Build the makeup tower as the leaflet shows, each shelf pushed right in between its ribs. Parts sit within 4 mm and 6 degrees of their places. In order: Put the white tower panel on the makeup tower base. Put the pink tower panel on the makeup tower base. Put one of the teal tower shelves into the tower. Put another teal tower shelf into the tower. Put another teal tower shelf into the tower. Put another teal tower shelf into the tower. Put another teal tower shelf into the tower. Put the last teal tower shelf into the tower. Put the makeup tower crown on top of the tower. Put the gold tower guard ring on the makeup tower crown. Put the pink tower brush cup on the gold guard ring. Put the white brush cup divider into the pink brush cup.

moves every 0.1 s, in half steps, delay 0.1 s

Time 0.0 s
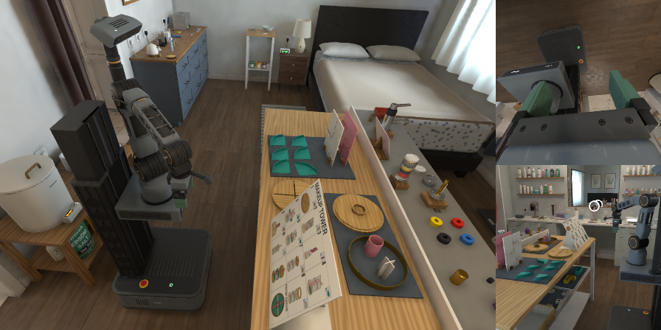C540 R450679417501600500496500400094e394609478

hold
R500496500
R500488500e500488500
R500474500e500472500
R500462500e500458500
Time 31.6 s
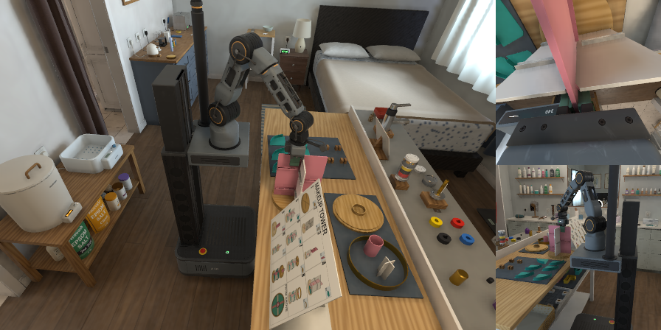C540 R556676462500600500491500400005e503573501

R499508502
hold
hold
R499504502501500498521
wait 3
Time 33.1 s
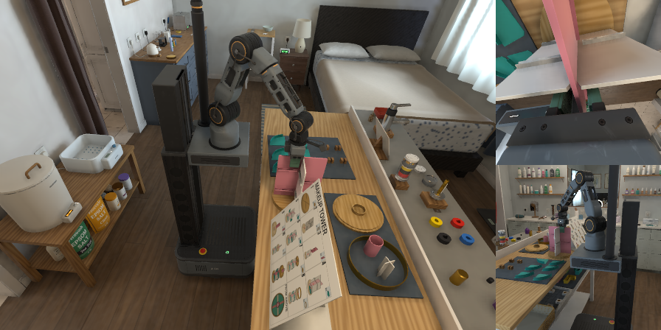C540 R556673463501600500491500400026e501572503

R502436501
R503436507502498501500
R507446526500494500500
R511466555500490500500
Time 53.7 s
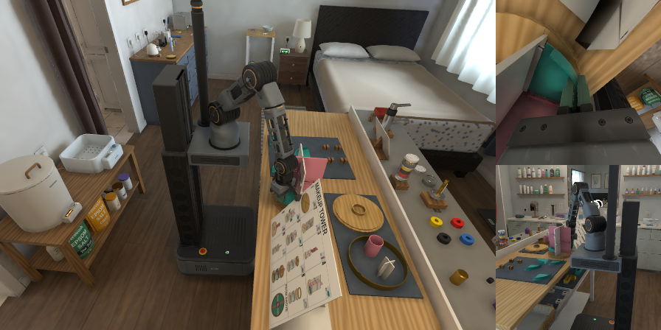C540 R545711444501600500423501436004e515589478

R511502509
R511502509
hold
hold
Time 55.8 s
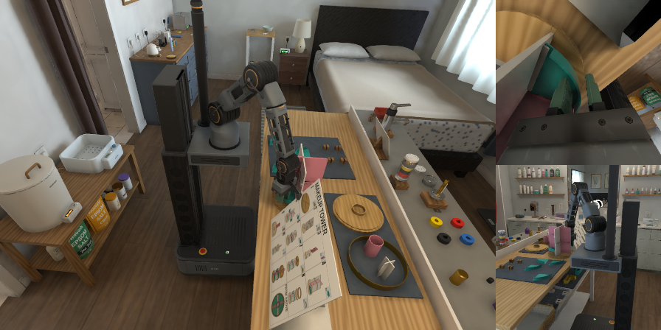C540 R546711446501600501423501436026e515589478

R495446497500496500500
R486426493500490500500
R471410490500480500500
R451402491500466500500
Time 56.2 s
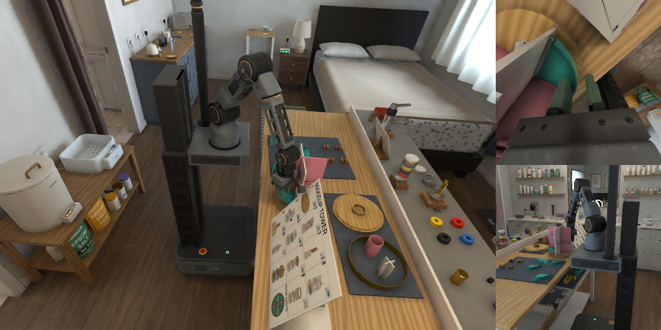C540 R543696444501600500428501431026e507581485

R437400509499452502500
R434408535499444502500
R444426566502442501500
R463448593502440501500
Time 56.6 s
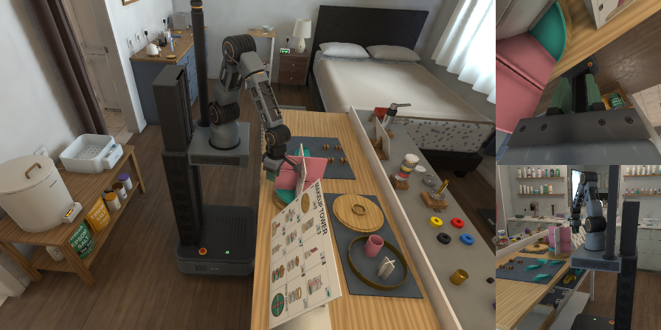C540 R530677450501600500458500409026e492571501

R488472612502440501500
R514496620500442500500
R535518617500444500500
R549536607502446501500
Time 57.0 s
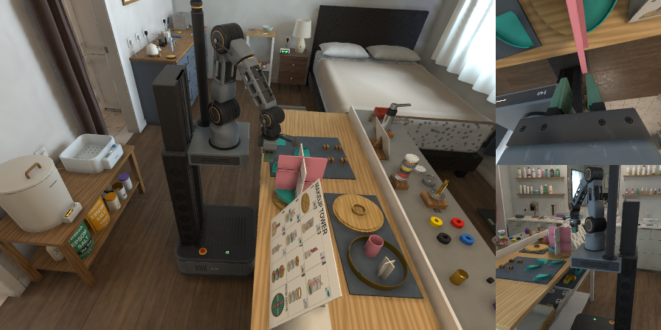C540 R531675474501600500498500400026e484568515

R556550600502448501500
R560562595502450501500
R555570594501450498500
R546574593501452498500
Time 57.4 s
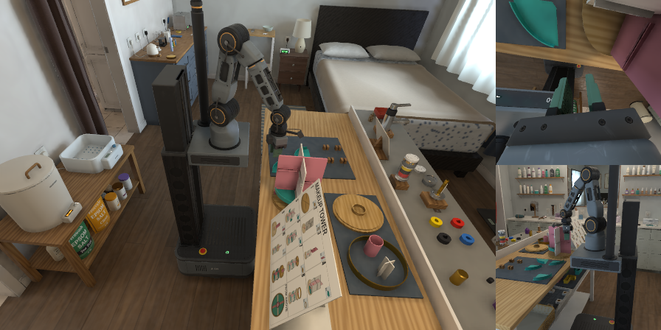C540 R542687494500600500534500406026e495569512

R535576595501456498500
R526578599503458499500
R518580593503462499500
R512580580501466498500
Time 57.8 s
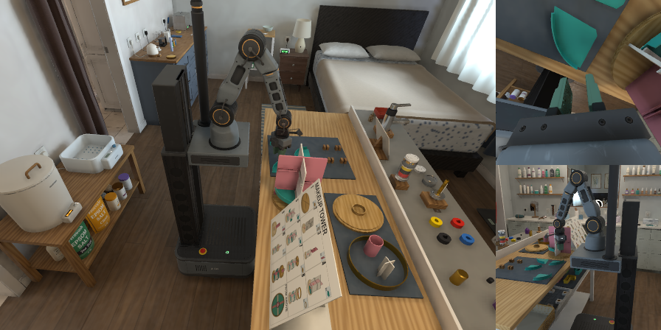C540 R547700511500600500558500418026e508573514

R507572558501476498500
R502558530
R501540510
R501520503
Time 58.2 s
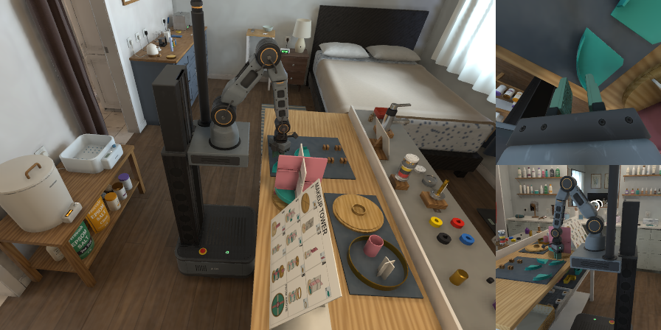C540 R548714520500600500568500427026e524582519

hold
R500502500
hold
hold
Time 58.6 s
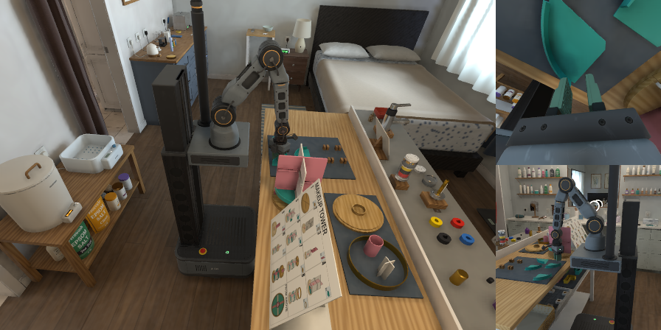C540 R549715520500600500568500427026e527584519

hold
hold
R501494520
R504488541
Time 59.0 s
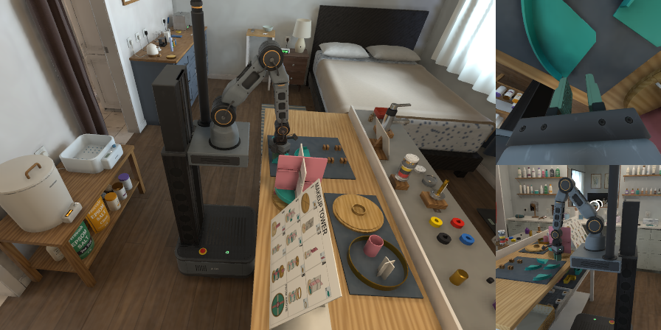C540 R549715522500600500568500427026e527583520

R506482567500502500500
R509482580500504500500
R509486573500504500500
R506494552500504500500
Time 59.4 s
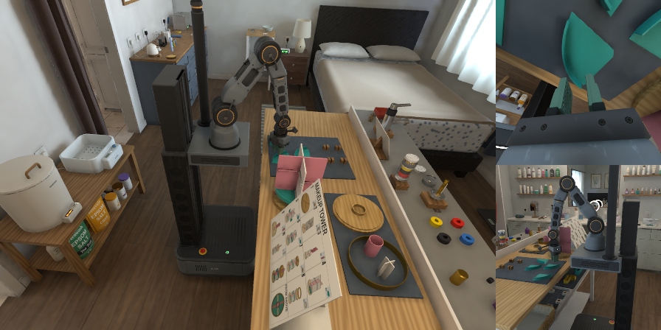C540 R550712536501600500567500426026e523582529

R503510528
R501524510
R501522503
R500512500
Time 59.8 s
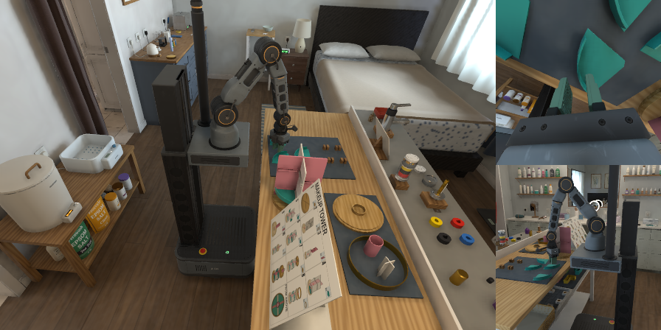C540 R550715540500600500566500425026e526584532

hold
hold
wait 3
R501510498
R501522498
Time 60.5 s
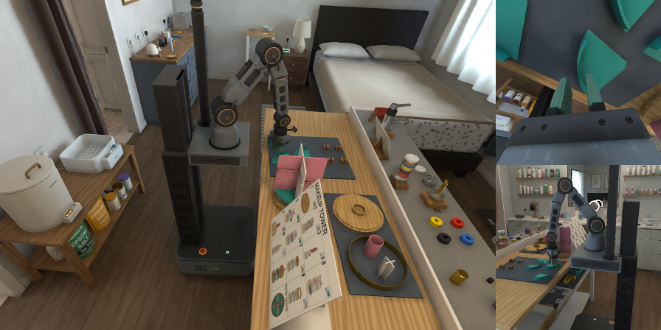C540 R550715540500600500566500425026e526585532

R501532498
R500534500
R500526500
R502516501
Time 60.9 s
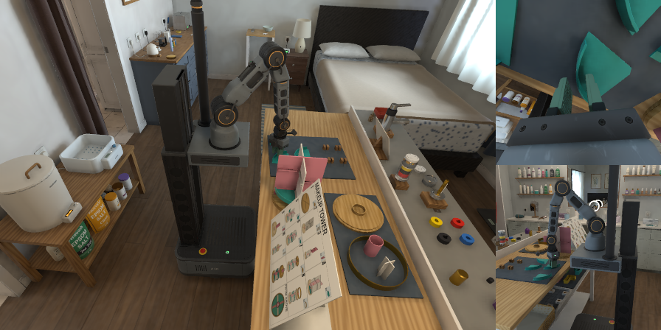C540 R550722540500600500566500425026e532590534

R500508500
hold
hold
hold
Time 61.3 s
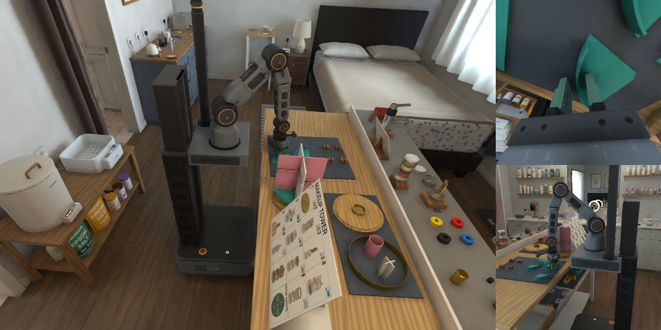C540 R551723540500600500566500425026e533591534

R500500500502500501474
hold
hold
hold
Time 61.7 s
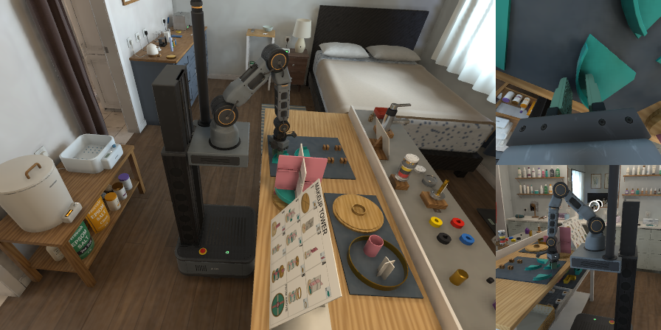C540 R551723540500600501566501425016e533591534

hold
hold
hold
hold
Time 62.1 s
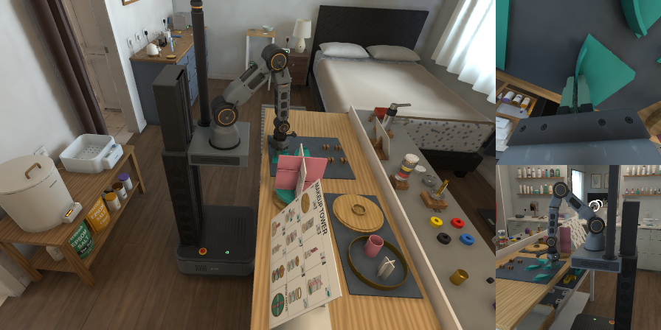C540 R551723540500600501566501425004e533591534

R500490500
R500474500
R500458493
R499448483
R497450462500502500500
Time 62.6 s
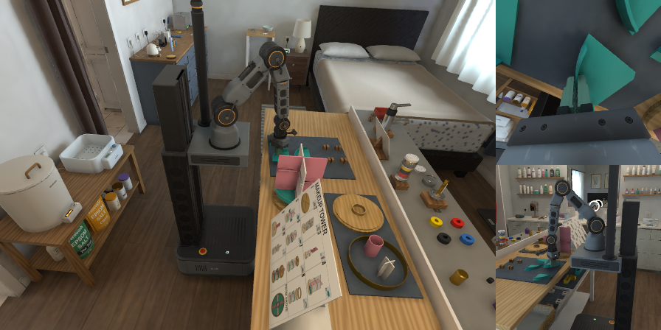C540 R551717539500600501566501425004e527585531

R494462433498504499500
R492470411498508499500
R490474402500514500500
R485478396500518500500
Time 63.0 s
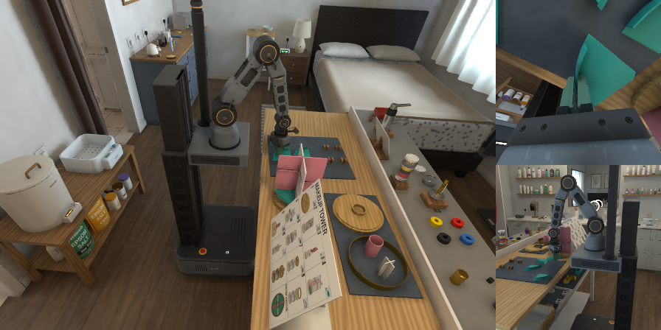C540 R549709524501600501563500422004e520579520

R479482395500520500500
R476482395497516501500
R479476395
R486468402497496501500
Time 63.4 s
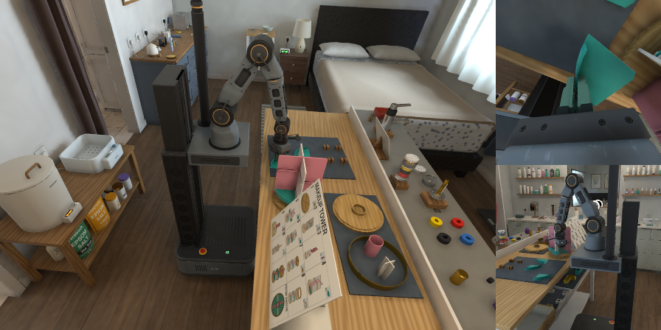C540 R546706506501600501554501416004e515577511

R494462407499486502500
R501464426499482502500
R504472450499482502500
R505480474498488499500
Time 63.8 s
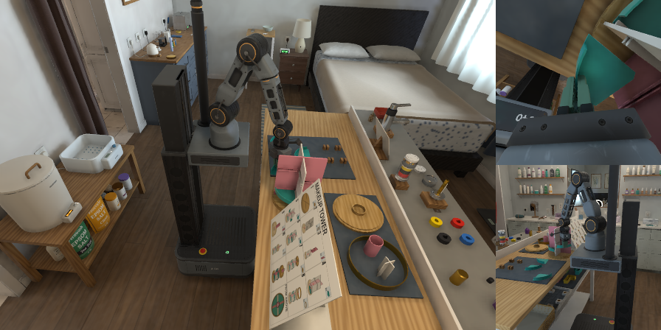C540 R545698486500600501561501420004e507574504

R503490488498494499500
R501496496500498500500
hold
hold
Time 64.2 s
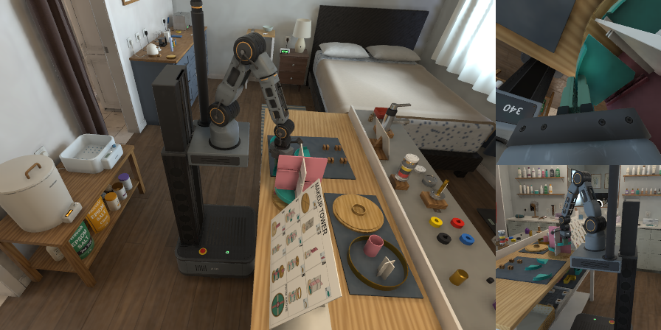C540 R545696484500600501564500423004e506574504

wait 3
R504500498
R507500493
R509500489
R509500489
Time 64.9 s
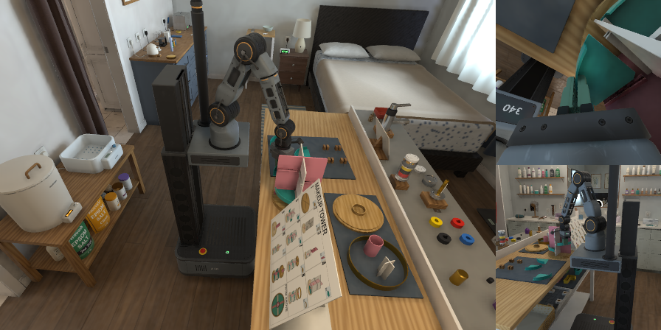C540 R546696483500600501564500423004e506574504

R508500491
R508500491
R509500489
R509502489
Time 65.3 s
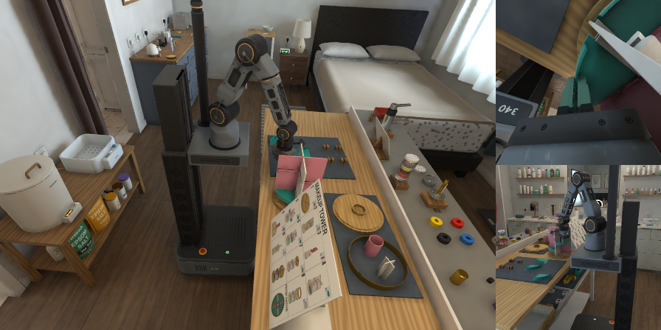C540 R548696481500600501564500423004e508575502

R509502489
R508502491
hold
hold
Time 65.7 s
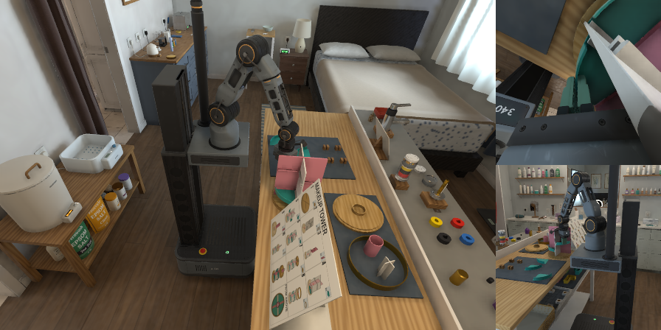C540 R549696479500600501564500423004e508575502

R501502498
hold
R500500500
hold
hold
hold
hold
R500500500500500500522
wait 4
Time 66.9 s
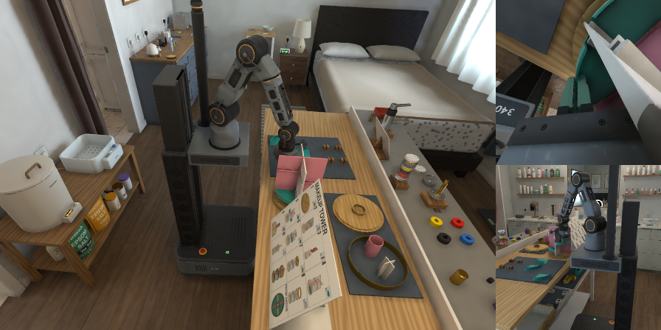C540 R549696479501600500564500423011e508575502

hold
hold
hold
R500490500
R500472500
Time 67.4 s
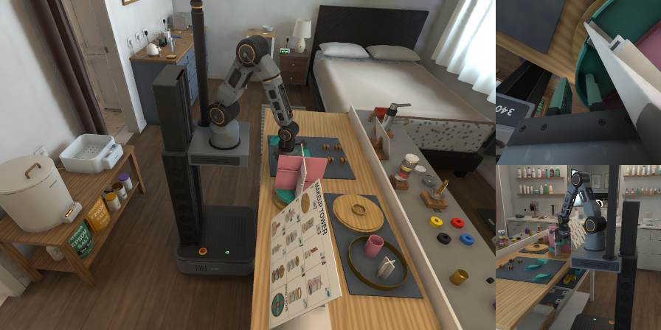C540 R549696479500600501564500423026e508575502

R498456506
R496450514
R495464537
R491488568500498500500
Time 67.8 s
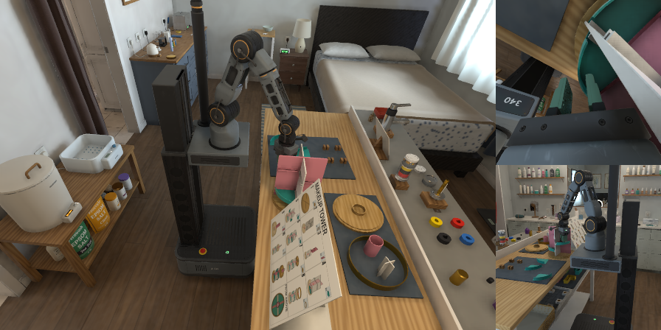C540 R549688481501600500564500423026e502572506

R493510594
R499518607500498500500
R504520613
R506522614502498501500
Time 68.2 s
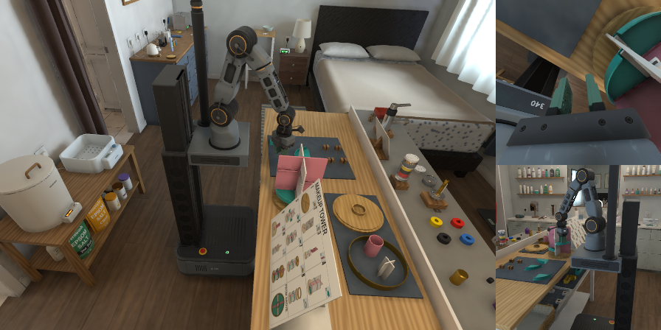C540 R547689501500600500565500424026e499570514

R506524614
R507526613503498499500
R508526615501498498500
R506526614501498498500
